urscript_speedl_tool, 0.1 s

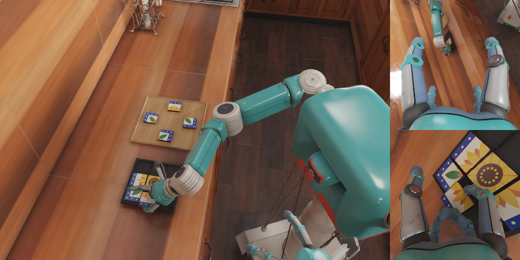R -156 1038 555, -63 76 12, 75 65 -14, 46, tips 0 -76 122, 30 0 125, 0 -17 79, -31 0 125. L 177 700 258, -34 67 66, 92 37 10, 126, tips 0 73 123, 73 0 123, 0 -73 123, -73 0 123. Base. Camera 1076, 0 77 63, 100 0 0

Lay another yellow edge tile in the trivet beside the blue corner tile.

speedl(in_tool([-0.007, 0.006, 0.001, 0.00, 0.00, 0.00]), a=5) # right
rq_move(162) # right
set_thumb([0.000, 0.000, 0.000]) # right
set_index([0.000, 0.000, 0.000]) # right
set_middle([0.000, 0.000, 0.000]) # right
set_ring([0.000, 0.000, 0.000]) # right
speedl(in_tool([0.000, 0.000, 0.000, 0.00, 0.00, 0.00]), a=5) # left
rq_move(0) # left
set_thumb([0.000, 0.000, 0.000]) # left
set_index([0.000, 0.000, 0.000]) # left
set_middle([0.000, 0.000, 0.000]) # left
set_ring([0.000, 0.000, 0.000]) # left
set_base([0.000, 0.000, 0.00])
